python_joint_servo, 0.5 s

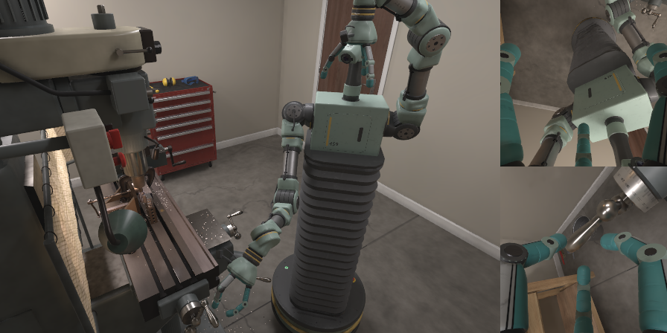R joints 38 -3 10 70 132 66 7, 731 -338 960, 71 -41 -57, -49 29 -82, 45, tips 0 -30 147, 26 15 147, -26 15 147. L joints 159 -2 -108 56 -82 149 -89, 312 -38 1545, 0 0 -100, 0 -100 0, 142, tips 0 82 147, 71 -41 147, -71 -41 147. Torso joints 487. Camera 1252 -133 1750, -85 -19 -50, -22 97 0
right.servo_j([0.663, -0.052, 0.174, 1.228, 2.305, 1.145, 0.126])
right.gripper.move(0.045)
right.move_thumb(0.000, -0.030, 0.147)
right.move_index(0.026, 0.015, 0.147)
right.move_middle(-0.026, 0.015, 0.147)
left.servo_j([2.770, -0.040, -1.890, 0.981, -1.438, 2.601, -1.556])
left.gripper.move(0.142)
left.move_thumb(0.000, 0.082, 0.147)
left.move_index(0.071, -0.041, 0.147)
left.move_middle(-0.071, -0.041, 0.147)
torso.move(0.487)

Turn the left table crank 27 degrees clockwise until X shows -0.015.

right.servo_j([0.764, -0.009, 0.203, 0.917, 2.321, 0.915, 0.296])
right.gripper.move(0.012)
right.move_thumb(0.000, -0.023, 0.145)
right.move_index(0.017, 0.010, 0.144)
right.move_middle(-0.016, 0.010, 0.144)
